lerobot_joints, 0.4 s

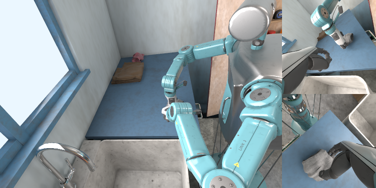R joints 81 14 -91 95 73 -91 -18, 409 -64 903, 12 -65 -75, -13 74 -66, 60, tips 15 9 124, 21 85 125, 4 84 125. L joints 66 68 -66 138 64 -57 24, 386 169 1000, 5 -5 -100, -68 73 -7, 0, tips 33 -78 95, 29 -110 121, 5 -40 64. Torso joints 326. Base. Camera 248 707 1634, 34 -72 -61, -94 -30 -17
{"right_j1.pos": 80.6, "right_j2.pos": 13.6, "right_j3.pos": -91.1, "right_j4.pos": 94.9, "right_j5.pos": 72.8, "right_j6.pos": -90.5, "right_j7.pos": -18.3, "right_grip.pos": 63, "right_thumb_x.pos": 14.9, "right_thumb_y.pos": 9.3, "right_thumb_z.pos": 124.1, "right_index_x.pos": 21.2, "right_index_y.pos": 84.7, "right_index_z.pos": 125.0, "right_middle_x.pos": 4.4, "right_middle_y.pos": 84.3, "right_middle_z.pos": 125.3, "left_j1.pos": 66.3, "left_j2.pos": 68.0, "left_j3.pos": -65.9, "left_j4.pos": 138.2, "left_j5.pos": 64.1, "left_j6.pos": -57.3, "left_j7.pos": 24.2, "left_grip.pos": 0, "left_thumb_x.pos": 32.9, "left_thumb_y.pos": -78.0, "left_thumb_z.pos": 94.6, "left_index_x.pos": 28.9, "left_index_y.pos": -109.7, "left_index_z.pos": 121.1, "left_middle_x.pos": 5.3, "left_middle_y.pos": -40.2, "left_middle_z.pos": 63.9, "t1.pos": 326.2, "forward.pos": 0.0, "left.pos": 0.0, "turn_left.pos": 0.0}

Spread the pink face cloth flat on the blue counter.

{"right_j1.pos": 80.5, "right_j2.pos": 14.7, "right_j3.pos": -90.6, "right_j4.pos": 95.7, "right_j5.pos": 73.1, "right_j6.pos": -89.8, "right_j7.pos": -18.8, "right_grip.pos": 63, "right_thumb_x.pos": 15.0, "right_thumb_y.pos": 9.4, "right_thumb_z.pos": 124.1, "right_index_x.pos": 21.8, "right_index_y.pos": 84.4, "right_index_z.pos": 125.1, "right_middle_x.pos": 4.4, "right_middle_y.pos": 84.3, "right_middle_z.pos": 125.4, "left_j1.pos": 66.3, "left_j2.pos": 68.0, "left_j3.pos": -65.9, "left_j4.pos": 138.2, "left_j5.pos": 64.1, "left_j6.pos": -57.3, "left_j7.pos": 24.2, "left_grip.pos": 0, "left_thumb_x.pos": 33.2, "left_thumb_y.pos": -78.6, "left_thumb_z.pos": 94.8, "left_index_x.pos": 28.6, "left_index_y.pos": -109.4, "left_index_z.pos": 121.4, "left_middle_x.pos": 5.3, "left_middle_y.pos": -39.5, "left_middle_z.pos": 64.6, "t1.pos": 326.2, "forward.pos": 0.1, "left.pos": 0.0, "turn_left.pos": 0.0}
